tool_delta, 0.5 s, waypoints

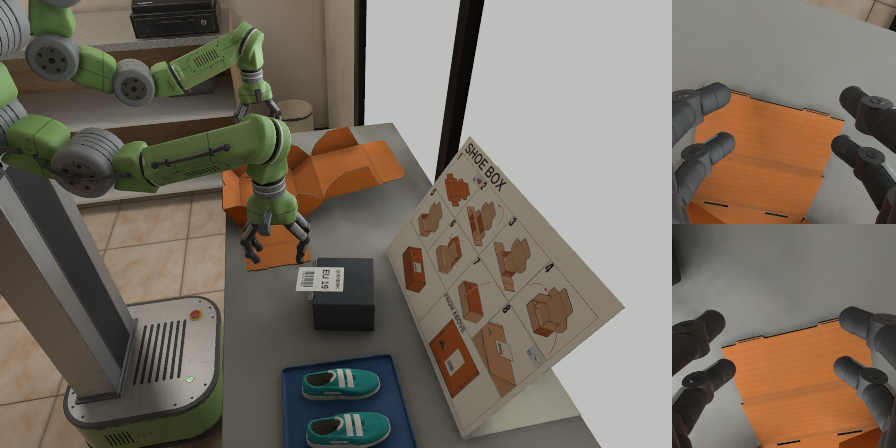R -131 600 652, 0 100 0, -100 0 2, 71, tips 18 -44 146, 18 42 147, -18 42 147, -18 -43 147. L -242 596 1190, 0 100 0, 90 0 43, 68, tips 18 42 147, 18 -41 147, -18 -42 147, -18 42 147. Base. Camera 658, -1 63 78, 100 2 0

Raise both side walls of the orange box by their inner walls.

R515497521500502475495t500503500i500498500m500498500r500502500 L516504523500502527498t500498500i500500500m500501500r500499500 B500500500
